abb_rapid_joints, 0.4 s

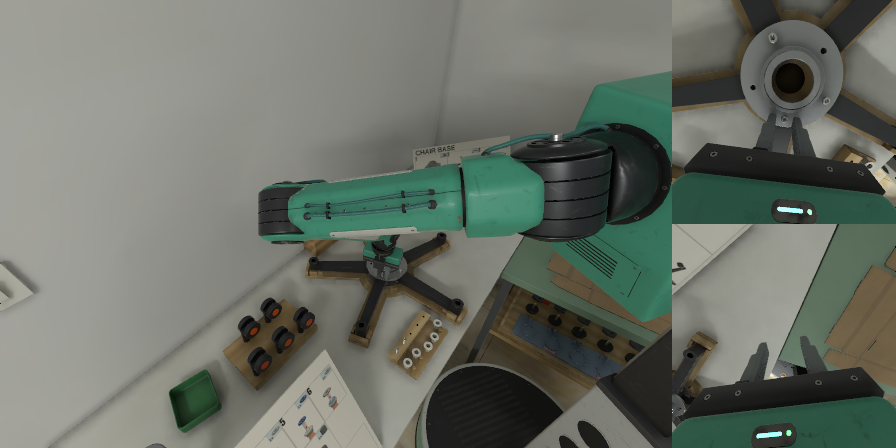R joints 73 47 -107 115 -115 69 102, 452 -207 167, 0 0 -100, -45 -89 0, 47. L joints 66 58 -115 110 53 -50 27, 429 313 74, 8 -4 -100, -66 -75 -2, 23. Torso joints 809. Base. Camera -168 610 852, 74 -19 -65, -30 -95 -5
T_ROB_R: MoveAbsJ [72.6,47.4,-107.3,115.3,-115.0,69.1,101.5], vmax, fine, tool0;
T_ROB_R: g_MoveTo 47.2;
T_ROB_L: MoveAbsJ [66.2,58.3,-115.4,109.8,53.2,-49.8,26.9], vmax, fine, tool0;
T_ROB_L: g_MoveTo 23.5;
Set_torso [808.5];
Set_base [0.0,0.0,0.0];

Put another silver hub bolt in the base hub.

T_ROB_R: MoveAbsJ [72.7,47.4,-107.3,115.5,-115.0,69.2,101.6], vmax, fine, tool0;
T_ROB_L: MoveAbsJ [68.2,62.7,-118.9,117.4,50.3,-51.4,22.9], vmax, fine, tool0;
Set_torso [807.6];
